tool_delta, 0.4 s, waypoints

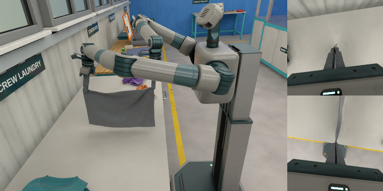R 25 510 1109, -9 99 -6, 5 7 100, 2. L -391 511 1128, -27 96 8, 7 -7 100, 6. Base. Camera 1632, -3 46 89, 100 6 0

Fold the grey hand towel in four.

R497476517500500499498 L495474512500500500501 B499500500
